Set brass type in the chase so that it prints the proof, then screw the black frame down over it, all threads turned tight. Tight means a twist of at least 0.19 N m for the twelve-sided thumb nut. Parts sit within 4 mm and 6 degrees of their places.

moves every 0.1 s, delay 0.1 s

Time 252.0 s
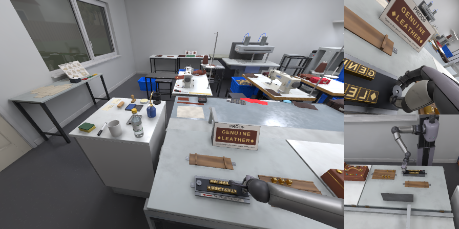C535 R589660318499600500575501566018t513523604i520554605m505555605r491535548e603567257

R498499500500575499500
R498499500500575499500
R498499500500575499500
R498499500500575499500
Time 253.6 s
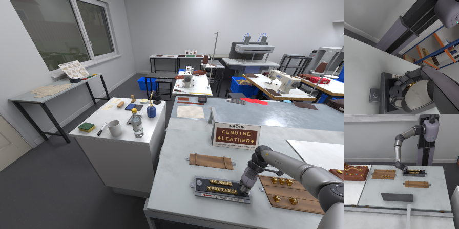C535 R589660318501600500412501452019t512523604i520554605m505555605r491536547e600580267

R499499499500575501500t502510498i499495499m500495499
R499499499500571501500t502511497m500494498
R499499499500565501500t502512497i499494499
R498499500501556501500t502513496i499493498m499492497
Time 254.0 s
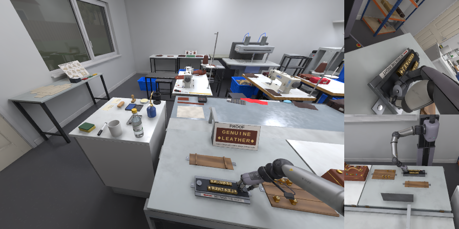C535 R589660318501600499405501531018t512524604i520555605m506556605r491536547e608581247

R498499500501546501500
R498499500501530500500
R498499500501516500500t502510497i499494498m500494498
Rt502508498i499495499m500495498
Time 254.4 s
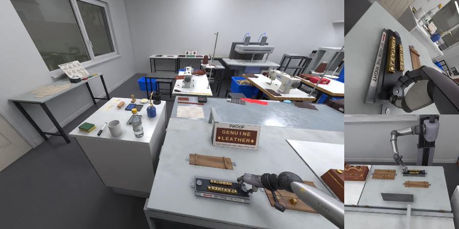C535 R589660318500600500430500571018t512524604i520554605m505555605r491536547e610585236

hold
Rt502509498
hold
Rt501505499i500498499m500498499
Rt500501500i500500499m500500501
Rt500499500i500502500m500502500
Rt500497500i500503500m500503500
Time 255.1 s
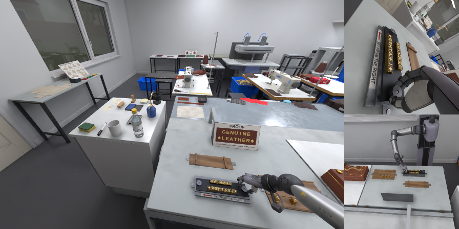C535 R589660318500600500432500573021t512522605i520555605m505556606r491536547e610585236

R499499500500493500500t500496499i500504500m500504499
R499499500500482500500t500496500
R500500500499468500500i500504500m500502500r500499503
R500499500500455500500t501499500i500502500r500498505
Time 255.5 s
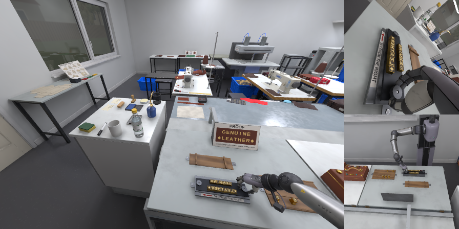C535 R589660318500600500421500562029t512518604i520559605m505560605r491536547e609583240

R499499501500444500500t501500500r500498506e488486555
R498498501501434500500r500499505
R497499502501428501500
R497499501500425501500r500500502
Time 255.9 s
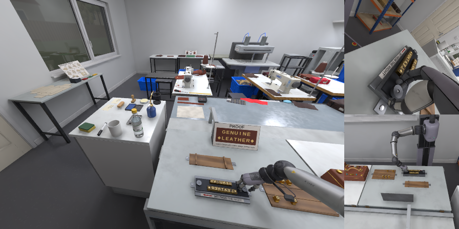C535 R590660318501600500400501499030t513518604i520560605m505560605r491534554e604579258

R497499501500424501500
R497498500500424500500r500500501
R498498500499424500500
R499498500499424500500
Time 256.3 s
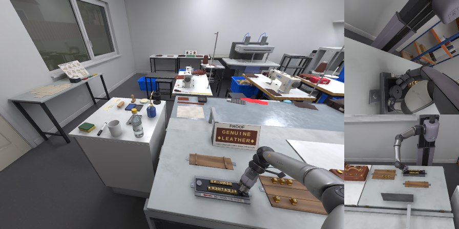C535 R589660318500600501435501424030t513518604i520560605m505560605r491534555e595579274

R499499500499424500500
R499499499499424500500
R499499499500424500500
R499498499500424500500
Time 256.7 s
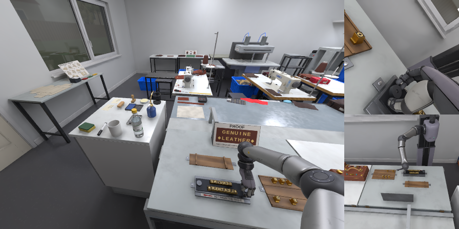C535 R589660318500600500514500401030t513518604i520560605m505560605r491534555e589576280

R499498500500424500500
R499498500500424500500
R499499500500424500500
R498499499500424500500
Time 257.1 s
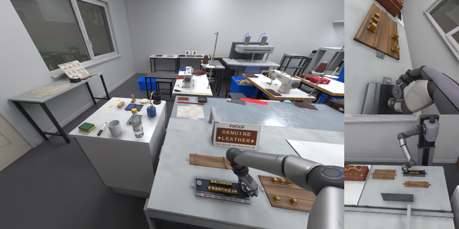C535 R589660318500600500583500445030t513518604i520560605m505560605r491534555e591569277

R498499499500424500500e523489467
R498499499500424500500
R498499499501424500500
R497499499501424500500
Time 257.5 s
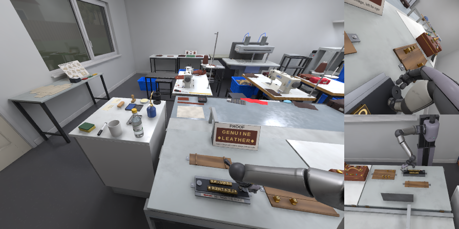C535 R590660318499600500597501526030t513518604i520560605m505560605r491534555e599566265

R497499499501424499500
R496499500501423499500
R496500500501423499500
R497500500501424499500
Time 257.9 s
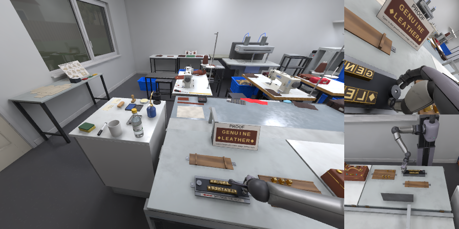C535 R589660319500600500544500590030t513518604i520560605m505560605r491534555e606566248

R499500499500425499500
R500499498500425500500
R500499497499424500500
R499499497499424500500e491504530
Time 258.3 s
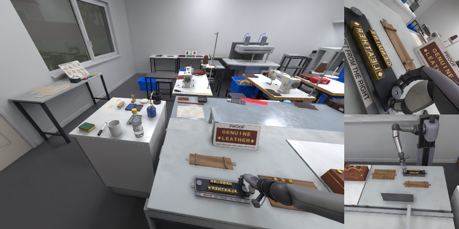C535 R589660319501600501462499593030t513518604i520560605m505560605r491534555e603559251

R499499497499437500500
R498499497499459501500
hold
hold
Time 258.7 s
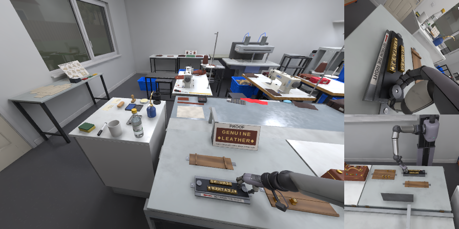C535 R589660318500600500419500558030t513518604i520560605m505560605r491534555e601561258

hold
hold
Rt500504500i500496500m500496500
R499499500500501500500t500508500i500492500m500493500
Rt500504500i500498500m500498500
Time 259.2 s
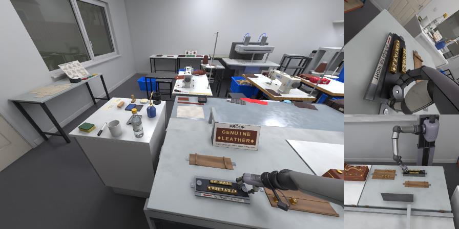C535 R589660318500600500418500557026t513520604i520559605m505559605r491534555e601561258

R499499500500505500500i500498500m500498500
R499499500500524500500t500502500i500499500
R499499500500547500500t501508498i499495499m500496499r500500499
R498499500500565500500t501513497i499493499m500494498r500500497
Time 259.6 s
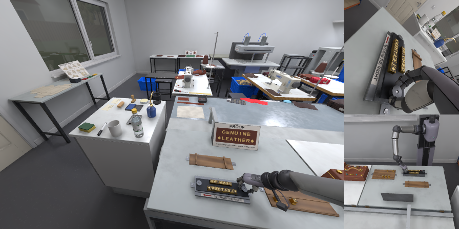C535 R589660318500600500426500568021t513522605i520556605m505556605r491534555e602560255

R498499499500573500500t501513496i499494498
R499500499500575500500t502514496m500494498e511510475
R499500499499574500500r500500498
R498500499499573500500r500500498e511535493
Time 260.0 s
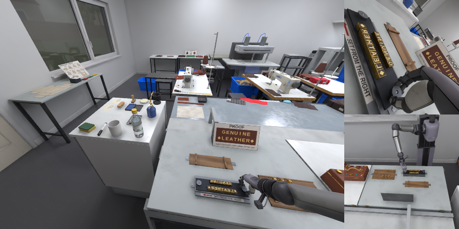C535 R589660319500600501497499600019t512523604i520553605m505554605r491534552e605561248

R499499498499574500500r500500498e504529512
R500498498500576500500r500500498e491513537
R500499499500577499500
R498499500500577499500i499494499r500501498
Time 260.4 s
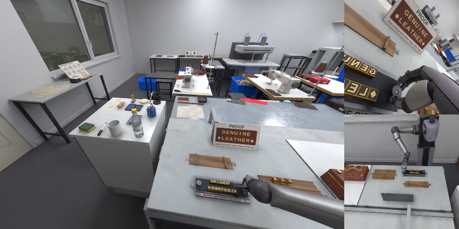C535 R589660318499600500572501570019t513523604i520554605m505555605r492534550e603567256

R498499500500578499500
R498499500500578499500
R498499500500578499500r500501499
R498499500500578500500
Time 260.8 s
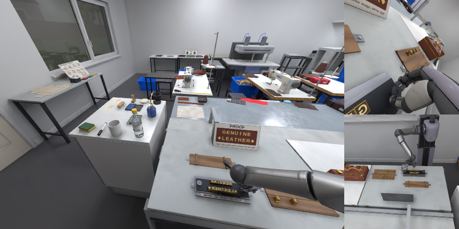C535 R590660318500600500600500491018t513523604i520553605m505554605r491535548e594568273

R498499500500579500500
R498499500500579500500
R498499499500578500500
R498499500500578500500
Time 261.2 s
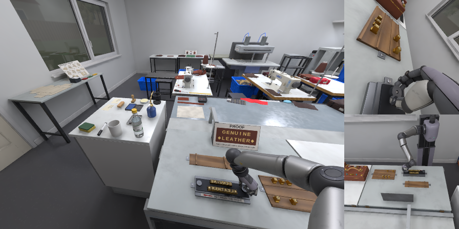C535 R589660318500600500557500417018t511523604i520553605m505555605r491536548e589573280

R498499500500578500500t504511497i499496499m500495498r500501499
R498499500500578500500t504509498i499497499m500496499e511520490
R499499499500578500500
R499499499501578500500m499496498
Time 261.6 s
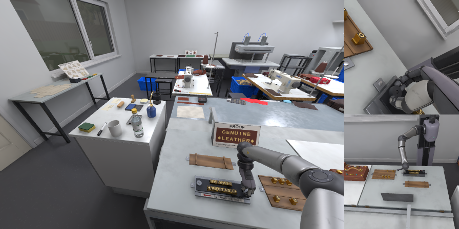C535 R589660318500600500473500404019t512523604i520554605m506555605r491537547e592580278

R499499499500577500500
R499499499500576500500t503511497i499496499m499495498
R499499500500574501500t503512497
R499499500500571501500t504513496i499495498m500494498
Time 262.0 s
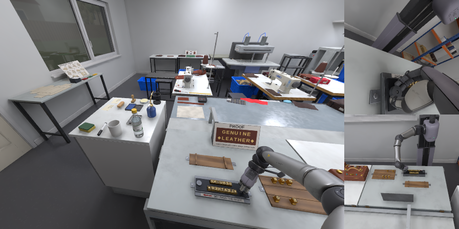C535 R589660318501600500415501448019t512523604i520554605m505555605r491537547e598580269

R499499500500568501500
R499499500500565501500
R499499500500561501500t505512497m500493498
R498499500501555501500
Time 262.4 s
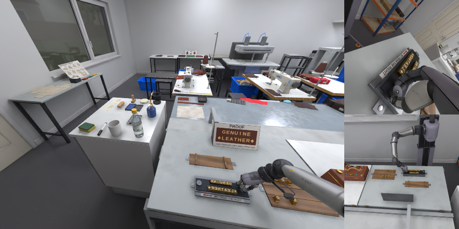C535 R589660318501600499405501530018t511524604i520554605m505556605r491537547e608581247

R498499500501547501500
R498499500501533501500
R499499501
hold
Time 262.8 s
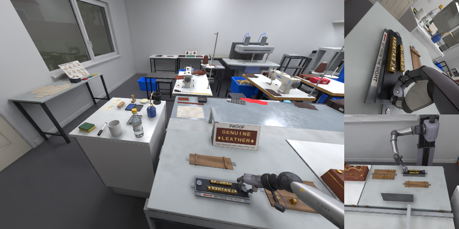C535 R589660318500600500430500571018t510524604i521554605m505556605r491537547e610585236

Rt508512496i498493498m500493497
hold
hold
Rt503506499i499497499m500497499
Rt499500500i501500500m500500501
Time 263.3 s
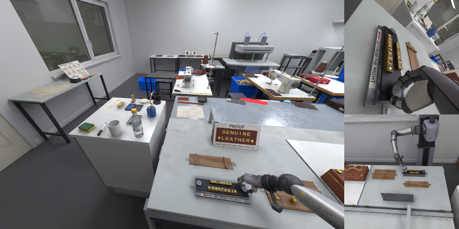C535 R589660318500600500432499574018t511523604i520555605m505554605r491537547e610585236

Rt500499500i500502500m500502500
R499499499500497499500t500498500i500503500m500503500
R499499499500487499500t501497500i500504500m500504500
R499499499500475499500t501495500i500505500m500506500r500499502
R499500500499460500500t502496500r500498505
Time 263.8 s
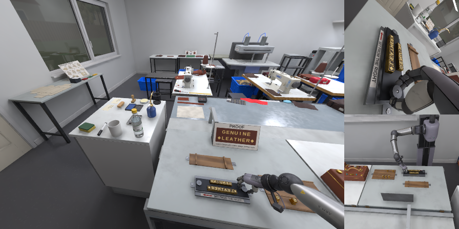C535 R589660318500600500424500565026t511520604i520559605m505559605r491537547e610584239

R499499501500449500500r500498505
R499498502500439501500r500498506
R498498502501432501500
R497498501500427501500r500499503
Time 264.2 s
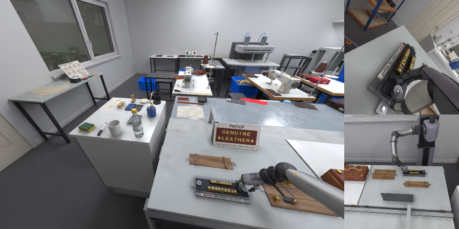C535 R590660318501600500400501509031t512518604i520561605m505562605r492534554e605579256

R497499501500426501500
R497499500500425501500r500500501
R498499500500425501500
R498498500500425500500
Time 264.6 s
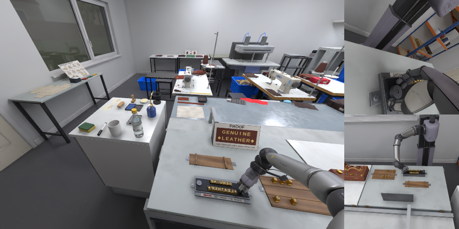C535 R589660318500600501426500432032t512517604i520561605m505562605r492534555e596580273

R499498500499426500500
R499499499499426499500
R499499500500426499500
R499499500500425500500
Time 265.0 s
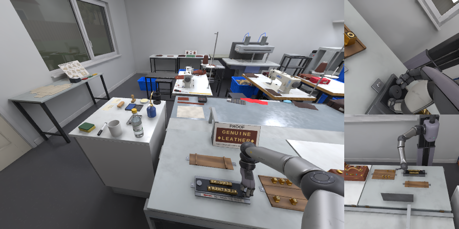C535 R589661318500600500500500400032t512517604i520561605m505562605r492534555e590577280

R499498500500425500500
R499498499500425500500
R499499499500426499500e511483485
R499499499500426499500
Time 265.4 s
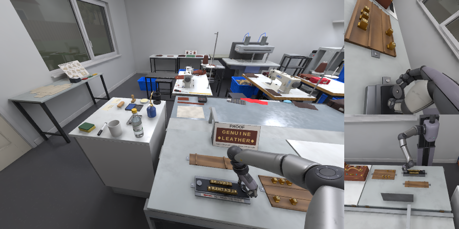C535 R589660318500600500574500433032t512517604i520561605m505562605r492534555e591571278

R498499499500430500500
R497499500500449500500
R497499499500471500500
R498499500
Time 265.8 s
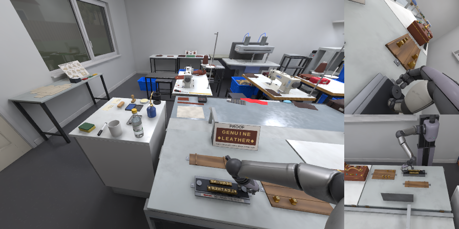C535 R589660318500600500599500490032t512517604i520561605m505562605r492534555e595567272

hold
hold
hold
Rt500507500i500493500m500492500
R500499499t501503500i500497500m500497500
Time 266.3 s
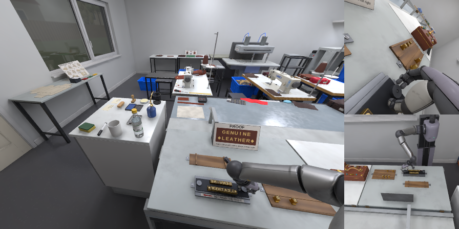C535 R589660318500600500600500493030t512518604i520560605m505561605r492534555e595567272

Rt501511498i499495499m500495498r500500499
Rt500503500i500496500m500495500r500500501
R500500500500501500500t500497501i500497501m500496501
Ri500503501r500500501
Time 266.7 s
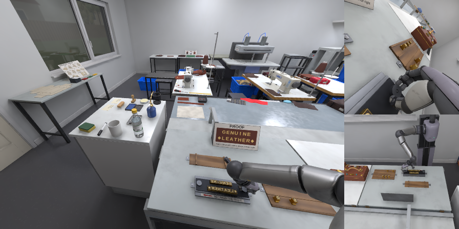C535 R589660318500600500600500493021t512522604i520556605m505555605r492534556e595567271

R500500500500511500500t501509498i499498499m500498499r500500499
R499499500500527500500t502522493i499492497m500493496r500500497
R499499500500543500500t503526490i499488496m500491494
R499499500500553499500t503521493i499492498m500492496r500500497
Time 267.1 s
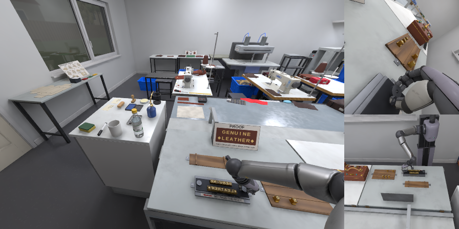C535 R589661318500600500597500477018t511523604i520554605m505554605r492534554e594568273

R499499499500556500500t506523491i498491497m500490495
R499499498500555500500t507525490i498491497m499487494r500500498
R498499498500551500500t509526489i498491497m499486494r500500498
R498498498499548500500r500500498
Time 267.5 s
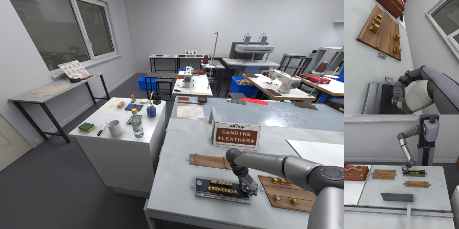C535 R589661318500600501562500421017t509524603i520553604m505555604r492534551e590572279

R498498498499545500500r500500498
R498498498500542500500t510526490r500501498
R498499498500539500500
R498499498500535500500
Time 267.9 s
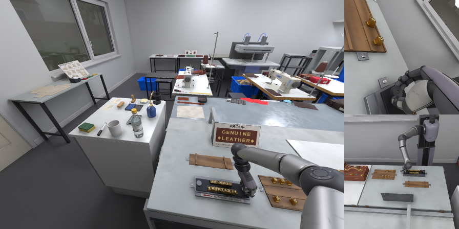C535 R589661318500600500519500402017t509525603i520553604m506556605r492534549e589576280

R498499498500530500500t511526489i498490496r500501498
R498498499500522500500
R498498499500516500500
R497498499500512500500
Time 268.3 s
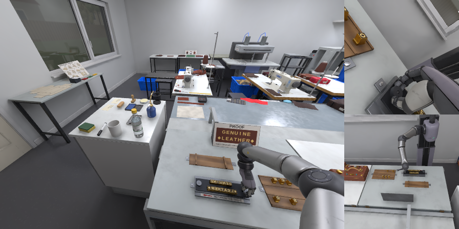C535 R589661318500600500493500400017t509525603i520552604m506556605r491535547e589578280

R497498499501510500500t512526489r500501500
R497498499501509500500
R498498499501509500500
R498499499500509500500
